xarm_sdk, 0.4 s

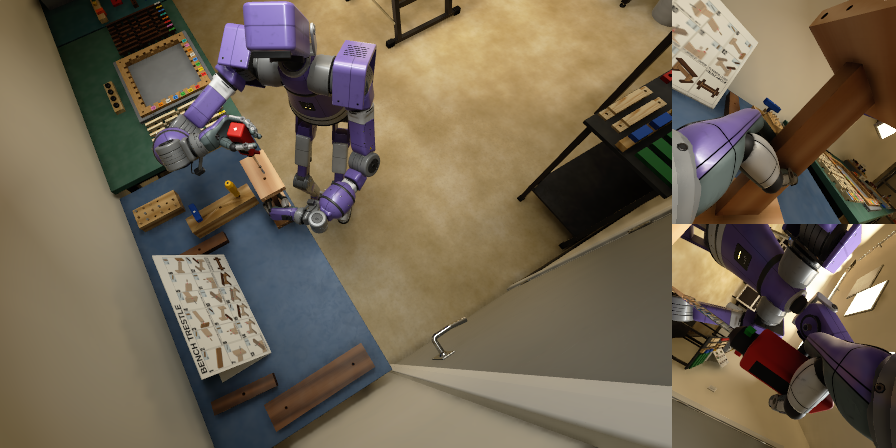R 386 -7 1321, 0 100 2, -100 0 4, 12, tips 18 24 123, 21 55 126, 5 47 122, -11 47 121. L 376 -69 915, -69 -70 -16, -69 71 -13, 13, tips 15 -24 124, 21 -52 126, 4 -51 125, -12 -50 119. Base. Camera 864 396 2111, -34 -15 -93, -25 97 -6
right.set_servo_cartesian([386.3, -6.7, 1321.0, 60.7, 87.4, 150.8])
right.set_gripper_position(110)
right.move_thumb(17.8, 23.6, 123.5)
right.move_index(20.9, 54.7, 126.0)
right.move_middle(4.5, 47.4, 122.4)
right.move_ring(-11.5, 46.5, 120.5)
left.set_servo_cartesian([375.9, -68.9, 914.6, -142.3, -78.2, -172.8])
left.set_gripper_position(117)
left.move_thumb(15.2, -23.7, 124.5)
left.move_index(20.9, -52.3, 126.2)
left.move_middle(4.0, -51.4, 124.9)
left.move_ring(-11.6, -49.7, 118.5)
base.move(0.0, 0.0, 0.0)

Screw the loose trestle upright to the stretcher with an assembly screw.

right.set_servo_cartesian([384.3, -1.7, 1306.8, 60.3, 87.2, 150.2])
right.set_gripper_position(0)
right.move_thumb(17.8, 37.6, 121.5)
right.move_index(19.8, 38.7, 120.0)
right.move_ring(-11.3, 45.2, 120.0)
left.set_servo_cartesian([375.5, -68.9, 912.1, -142.8, -78.0, -172.2])
left.set_gripper_position(1)
left.move_thumb(18.3, -76.6, 96.5)
left.move_index(17.6, -14.2, 102.2)
left.move_middle(4.7, -42.3, 119.9)
left.move_ring(-11.0, -44.4, 115.6)
